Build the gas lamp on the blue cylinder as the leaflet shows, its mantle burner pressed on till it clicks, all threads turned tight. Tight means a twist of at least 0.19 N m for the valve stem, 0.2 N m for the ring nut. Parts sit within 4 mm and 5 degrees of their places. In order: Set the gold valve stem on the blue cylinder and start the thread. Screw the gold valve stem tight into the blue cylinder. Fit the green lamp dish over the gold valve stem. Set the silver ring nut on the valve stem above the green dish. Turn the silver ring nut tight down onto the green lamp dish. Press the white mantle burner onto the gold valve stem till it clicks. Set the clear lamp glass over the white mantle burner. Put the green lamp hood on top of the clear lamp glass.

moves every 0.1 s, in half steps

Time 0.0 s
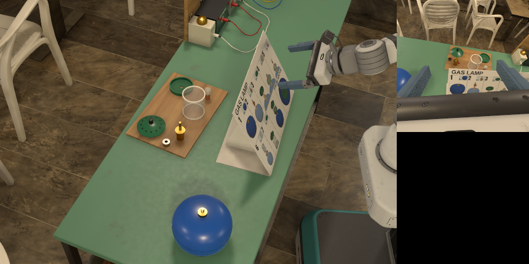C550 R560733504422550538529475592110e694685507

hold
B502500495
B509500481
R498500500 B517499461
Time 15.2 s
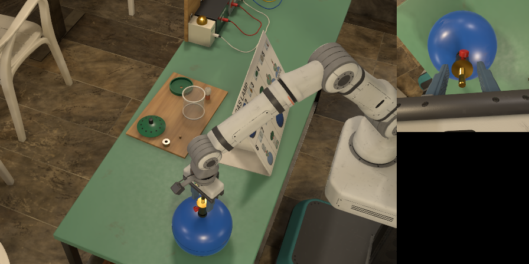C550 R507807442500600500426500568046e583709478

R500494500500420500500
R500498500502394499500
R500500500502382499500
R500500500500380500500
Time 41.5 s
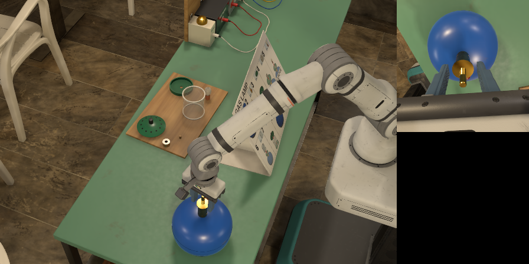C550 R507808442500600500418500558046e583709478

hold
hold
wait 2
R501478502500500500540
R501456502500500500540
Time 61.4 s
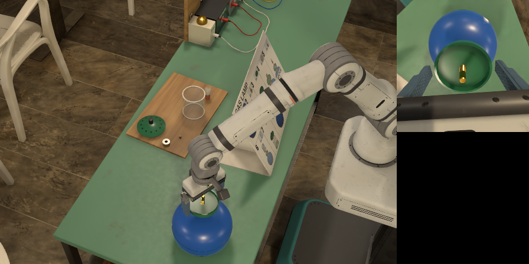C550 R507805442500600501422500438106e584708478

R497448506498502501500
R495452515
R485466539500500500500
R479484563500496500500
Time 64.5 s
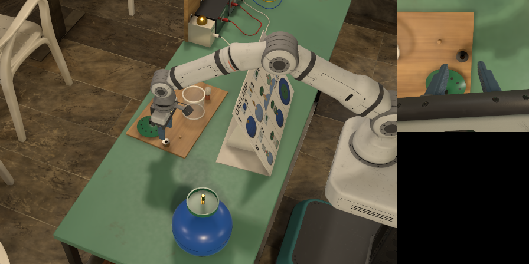C550 R476834529500600500464500407048e559734519

hold
hold
R501520502
R501540502
R500552500
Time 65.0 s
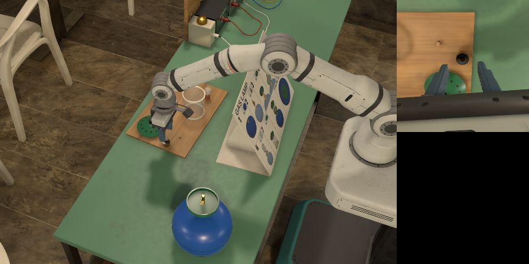C550 R476838529500600500464500407048e558736519

R500552500
R500546500
R500536500
R500520500
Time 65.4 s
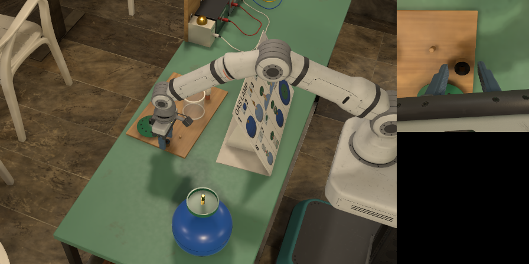C550 R476848529500600500464500407048e555741519

hold
hold
R500498500500500500469
hold
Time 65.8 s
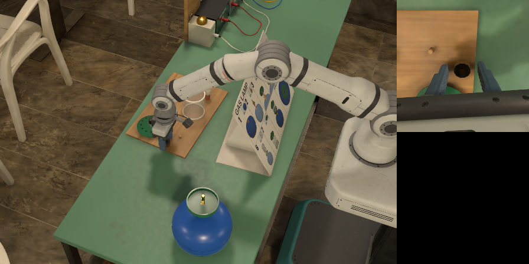C550 R476848529500600500464500407048e555742519

hold
hold
hold
hold
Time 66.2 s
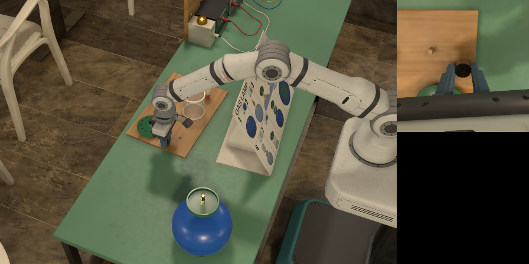C550 R476848529500600500464500407025e555742519

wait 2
R500488500
R500474500
R502466499
R502466499
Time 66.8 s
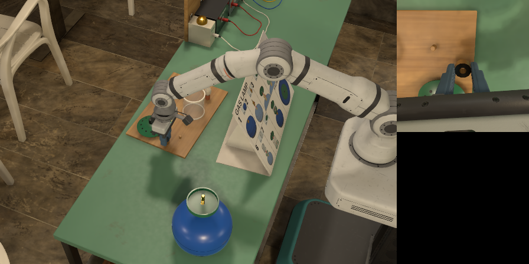C550 R476844529500600500464500407025e556739519

R502458492500498500500
R504446479500496500500
R511436459500494500500
R515432443500492500500
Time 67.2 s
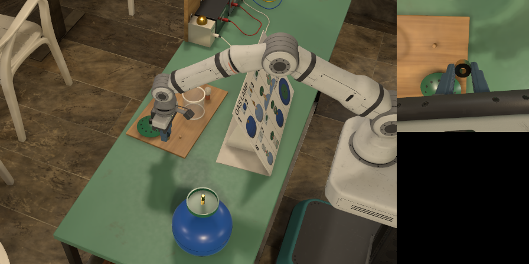C550 R477833524500600500466500406025e560732516

R517430430500490500500
R520434422499488498500
R519438417499486498500
R519440417500486500500
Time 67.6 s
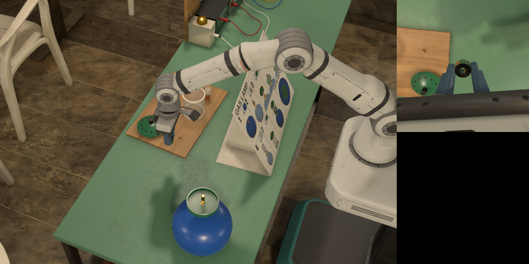C550 R481819508500600500475500403025e566722508

R523444415500486500500
R522446414500484500500
R524448413499484498500
R525450412499484498500
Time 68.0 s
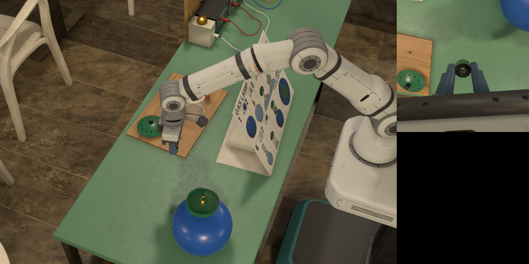C550 R486807489500600500486500401025e572715499

R525450412500484500500
R526452409500484500500
R528456408500484500500
R529460410500484500500
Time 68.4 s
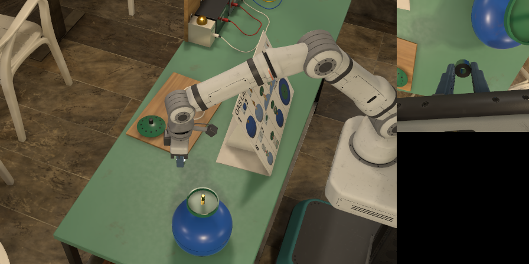C550 R491797470500600500498500400025e578710491

R533462409500484500500
R537466412499484498500
R539476420499484498500
R537488432500486500500
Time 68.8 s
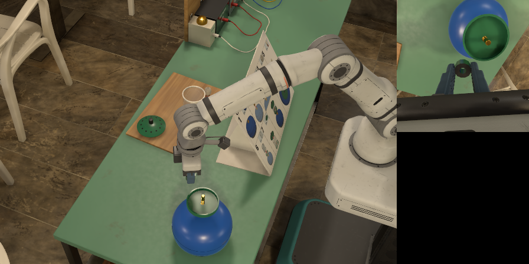C550 R499790451500600500510500401025e583707483

R532498452498490501500
R524504470498494501500
R514504488
hold
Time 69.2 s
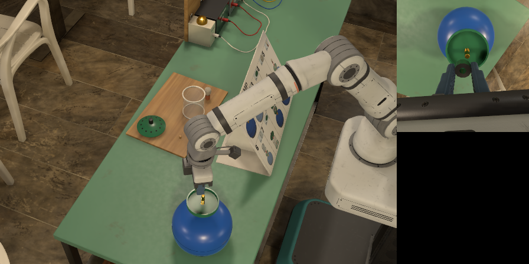C550 R505791444500600500515500401025e586705481

hold
R501500502
hold
hold
R503500498
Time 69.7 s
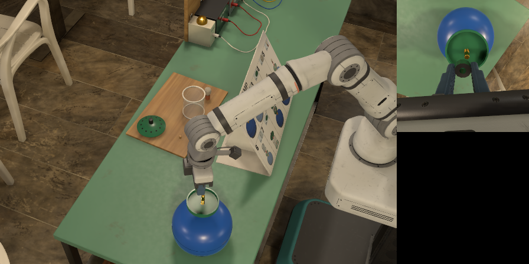C550 R505791444500600500515500401025e586705481

R507502496
R509504495
R509506495
R507508496
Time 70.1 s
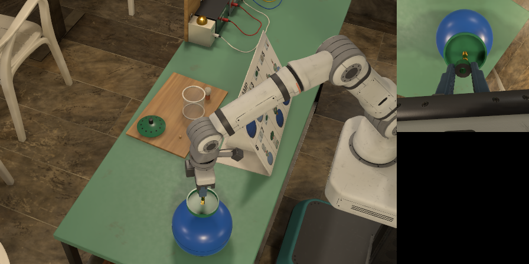C550 R506792443500600500515500401025e587705480

R506508494
R504508495
R503508498500498500500
R502510499
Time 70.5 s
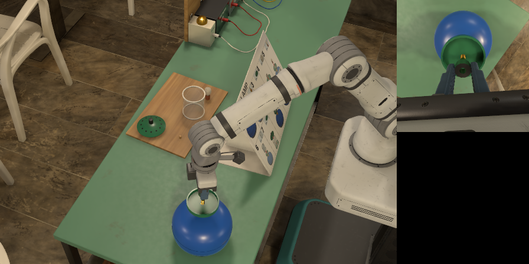C550 R507794442500600500516500401025e587705480

R502510499
R502510499
R500510500
R500510500
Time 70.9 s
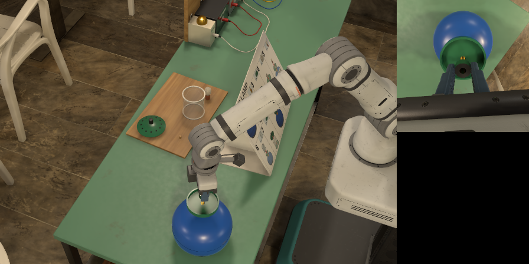C550 R507796442500600500516500401025e587705480

R500512500
R500510500
R501510502
R501510502
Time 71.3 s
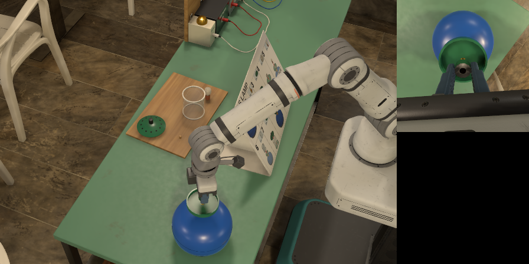C550 R507799442500600500516500401025e586706479

R500510500
R502510499
R502510499
R500510500
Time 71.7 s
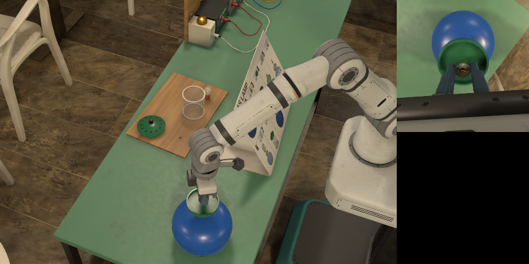C550 R507801442500600500516500401025e586707479

R500510500
R500510500
R500510500
R502510499
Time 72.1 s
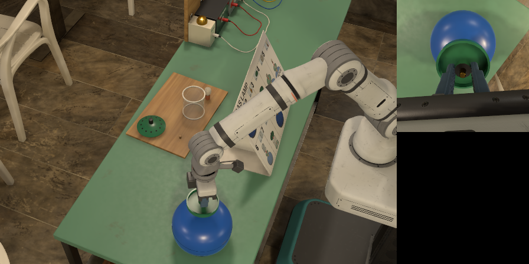C550 R507803442500600500516500401025e585707479

R502510499
R500498500
hold
hold
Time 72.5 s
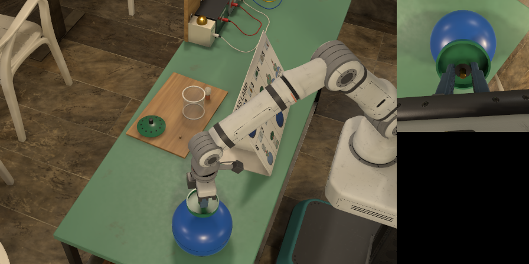C550 R507804442500600500516500401025e585708479

hold
R502498499
hold
R502500499500508500500
R502500499500544500500
R502500499500584500500
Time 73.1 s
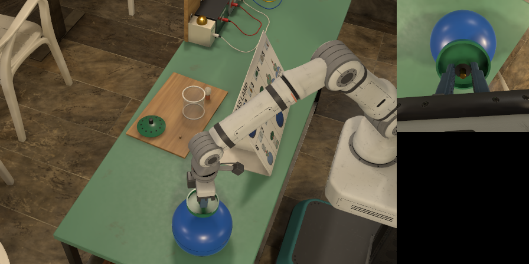C550 R507804442500600500503500400025e585708479

R502500499500608500500
R502500499500618500500
R501500497498620501500
R501500497498620501500
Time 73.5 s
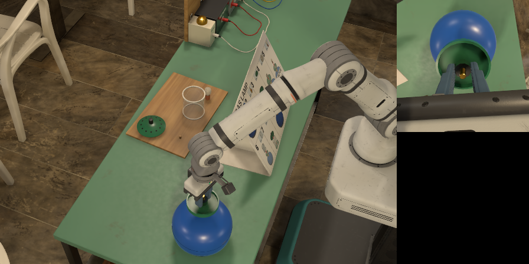C550 R507804442500600500427500431025e584708478

R501500497498622501500
R499500498498622501500
R499500498498622501500
R499500498498620501500
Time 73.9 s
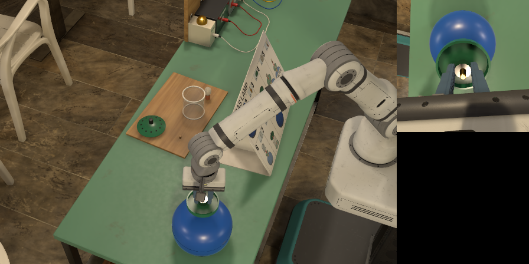C550 R507804442500600500401500514025e584708478

R498500501500614500500
R500500500500602500490
R500498500501564502500
hold
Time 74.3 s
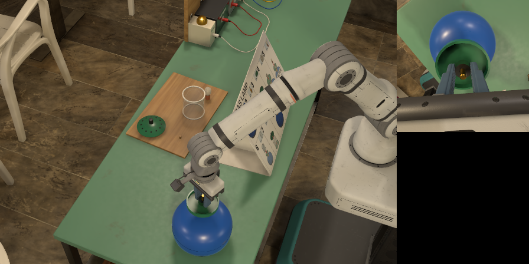C550 R507804442500600500433500575024e584708478

hold
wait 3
R500500500500500500512
hold
hold
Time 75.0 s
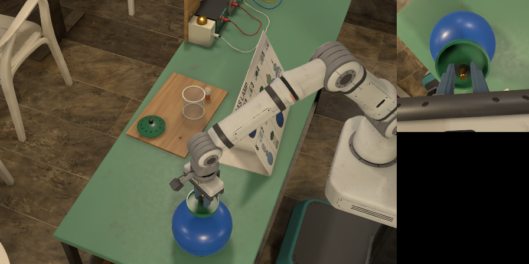C550 R507804442501600500434500575029e584708478

hold
hold
hold
R500498500500484500500
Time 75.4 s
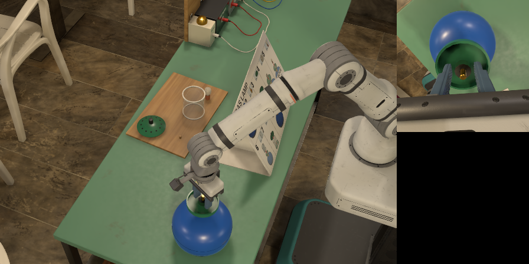C550 R507804442500600500433500575036e584708478

R500498500500454500500
R500500500500422500500
R501500502500398500500
R501500502500384500500
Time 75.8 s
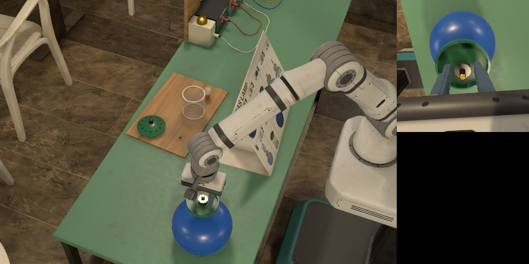C550 R507804442500600500402500522036e584708478

R500498500500380500500
R500500500500380500500
R500500500500380500500
R500500500502380499500
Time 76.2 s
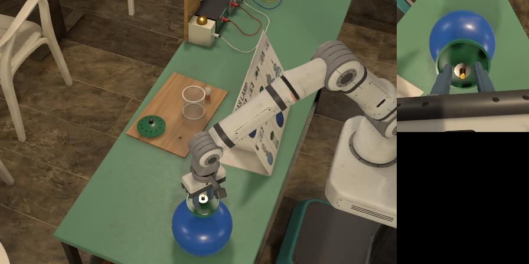C550 R507804442500600500422500437036e585708479

R500500500502378499500
R500500500502378499500
R500500500500380500500
R502498499500380500500
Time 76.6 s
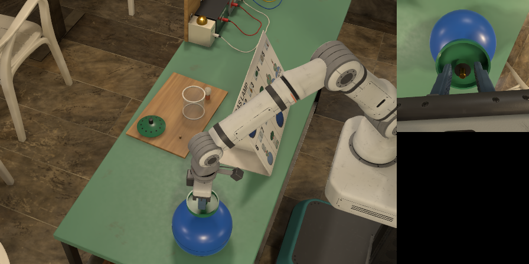C550 R507804442500600500501500400036e584708479

R500500500502380499500
R500500500502380499500
R500500500502378499500
R500498500500378500500
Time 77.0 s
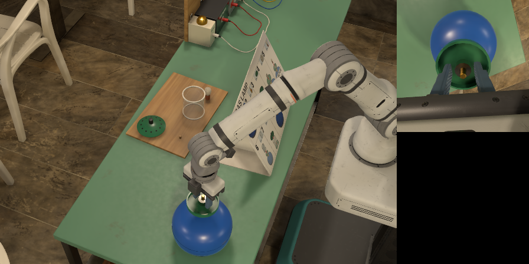C550 R507804442500600500579500439036e584708478

R502498499500380500500
R501500502502380499500
R500500500502380499500
R500500500500380500500
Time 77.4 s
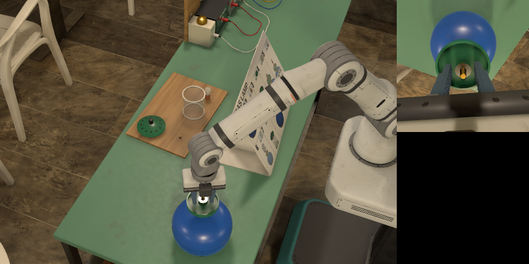C550 R507804442500600500597500523036e584708479

R500500500500380500500
R501500502502378499500
R500500500502378499500
R500500500500390500500
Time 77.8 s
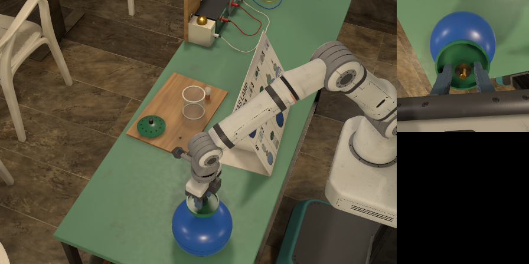C550 R507804442500600500543500590036e584708478

R502498499500408500500
R500498500500438500481
R500500500500470500500
hold
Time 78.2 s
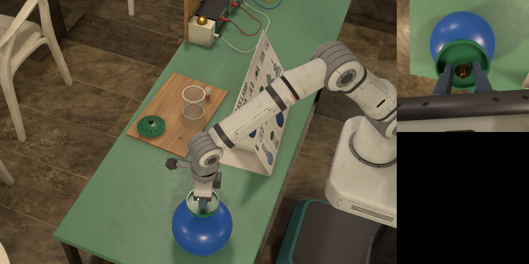C550 R507804442500600500506500600027e584708479

hold
hold
hold
R500498500500518500500
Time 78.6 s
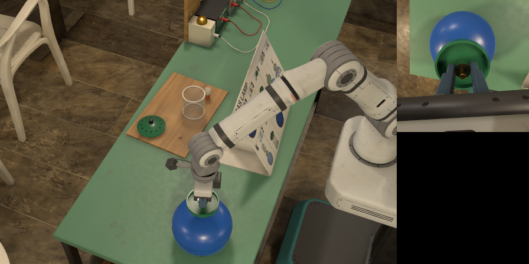C550 R507804442500600500508500600024e584708479

R500498500500548500490
R500498500500578500500
R500498500500602500500
R500498500498616501500
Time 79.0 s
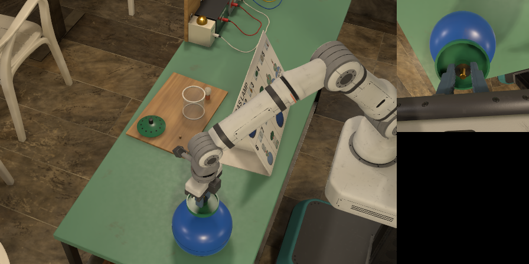C550 R507804442500600500556500583024e584708478

R500498500498620501500
R500498500498620501500
R500498500498620501500
R500498500498620501500
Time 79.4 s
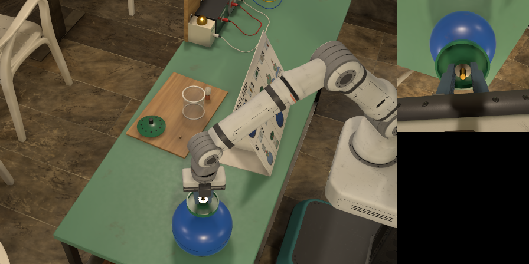C550 R507804442501600500600499497024e584708479

R500498500499622503500
R500498500499622503500
R500498500499620503500
R500498500499620503500
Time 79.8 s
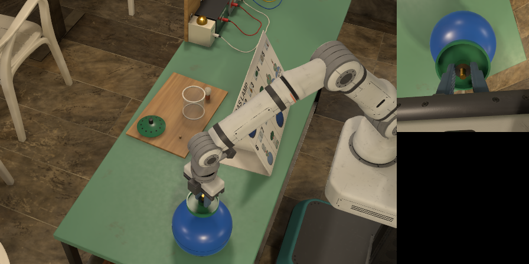C550 R507804442500600500560499420024e584708479

R500498500501622502500
R500498500501622502500
R500498500499620503500
R500498500501620502500
